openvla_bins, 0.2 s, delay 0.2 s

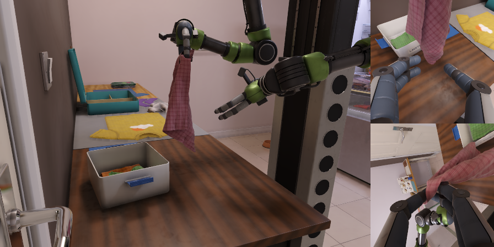R 4 -210 837, 6 78 -62, -5 62 78, 0, tips 0 -5 145, 12 2 147, -12 2 146. L 118 -39 849, -79 48 38, 28 -27 92, 41, tips 0 30 146, 12 -28 147, -12 -28 147. Base. Camera 425, 1 -96 -28

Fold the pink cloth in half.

128 128 128 128 128 128 0 128 128 128 128 128 128 128 128 128 128 128 128 128 128 128 83 128 128 128 128 128 128 128 128 128 128 128 128
